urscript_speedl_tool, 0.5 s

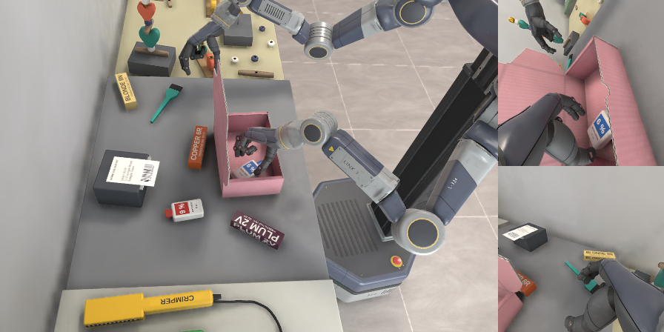R -61 777 913, 8 86 -51, -99 0 -14, 66, tips 15 6 124, 24 87 126, 6 88 125, -10 40 66, -21 39 59. L 83 822 620, -38 88 -29, 61 0 -79, 57, tips 15 -11 125, 24 -83 125, 6 -82 125, -10 -40 66, -21 -39 60. Base. Camera 888, 8 80 59, 99 -10 0

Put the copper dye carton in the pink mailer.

speedl(in_tool([0.000, 0.000, 0.000, 0.00, 0.00, 0.00]), a=5) # right
rq_move(79) # right
set_thumb([0.000, 0.000, 0.000]) # right
set_index([0.000, 0.000, 0.000]) # right
set_middle([0.000, 0.000, 0.000]) # right
set_ring([0.000, 0.000, 0.000]) # right
set_little([0.000, 0.000, 0.000]) # right
speedl(in_tool([-0.023, -0.001, -0.041, 0.00, 0.00, 0.00]), a=5) # left
rq_move(105) # left
set_thumb([0.000, 0.000, 0.000]) # left
set_index([0.000, 0.000, 0.000]) # left
set_middle([0.000, 0.000, 0.000]) # left
set_ring([0.000, 0.000, 0.000]) # left
set_little([0.000, 0.000, 0.000]) # left
set_base([0.000, 0.000, 0.000])
